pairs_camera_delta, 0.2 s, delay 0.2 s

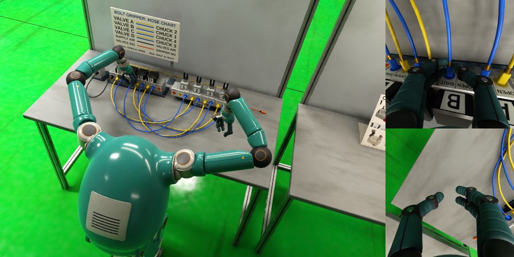R 154 15 1564, -10 69 72, -46 -67 58, 22, tips 0 -20 146, 12 20 147, -12 19 147. L -380 -279 1913, 14 61 78, -94 -18 30, 6, tips 0 12 145, 12 -11 147, -12 -12 147. Base. Camera 1293, 8 -68 -73

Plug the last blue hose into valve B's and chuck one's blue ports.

R: position x=+0 y=+0 z=+0 grip=-1 thumb thumb_x=+0 thumb_y=+0 thumb_z=+0 index index_x=+0 index_y=+1 index_z=+0 middle middle_x=+0 middle_y=+0 middle_z=+0 | L: position x=-5 y=-6 z=-24 rotation rx=-0.4 ry=-1.5 rz=-1.3 grip=+18 thumb thumb_x=+0 thumb_y=+9 thumb_z=+0 index index_x=+0 index_y=-10 index_z=+1 middle middle_x=+0 middle_y=-7 middle_z=+0
